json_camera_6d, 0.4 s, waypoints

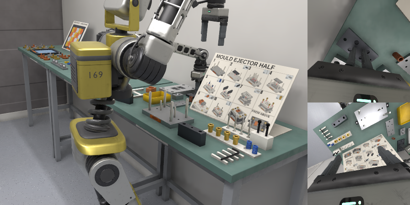R 226 -240 1168, -4 95 32, -38 -31 87, 110. L 245 -58 1670, -3 95 32, -50 26 -82, 17. Base. Camera 488, 4 -95 -32
{"right": {"position": [0.226, -0.240, 1.168], "rotation": [-0.923, 0.087, -0.376, -0.384, -0.309, 0.870], "gripper": 0.110}, "left": {"position": [0.245, -0.058, 1.670], "rotation": [0.864, 0.189, -0.467, -0.502, 0.260, -0.825], "gripper": 0.017}, "base": [0.000, 0.000, 0.000]}

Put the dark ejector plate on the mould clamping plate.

{"right": {"position": [0.226, -0.240, 1.168], "rotation": [-0.922, 0.087, -0.376, -0.384, -0.309, 0.870], "gripper": 0.110}, "left": {"position": [0.232, -0.050, 1.648], "rotation": [0.863, 0.191, -0.467, -0.503, 0.258, -0.825], "gripper": 0.018}, "base": [0.000, 0.000, 0.000]}
